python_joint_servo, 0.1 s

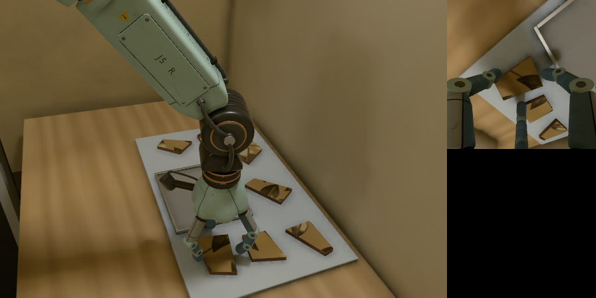R joints 17 28 104 5 38 -38, 448 -146 41, 0 0 -100, 95 30 0, 70, tips 0 -43 147, 38 22 147, -37 21 146. Torso joints 224. Base. Camera 218 -543 580, 40 70 -59, 88 -46 6
arm.servo_j([0.300, 0.496, 1.810, 0.083, 0.670, -0.667])
arm.gripper.move(0.070)
arm.move_thumb(0.000, -0.043, 0.147)
arm.move_index(0.038, 0.022, 0.147)
arm.move_middle(-0.037, 0.021, 0.146)
torso.move(0.224)
base.move(0.000, 0.000, 0.000)

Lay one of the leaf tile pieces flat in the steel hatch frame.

arm.servo_j([0.298, 0.513, 1.813, 0.085, 0.649, -0.668])
arm.move_index(0.037, 0.022, 0.147)
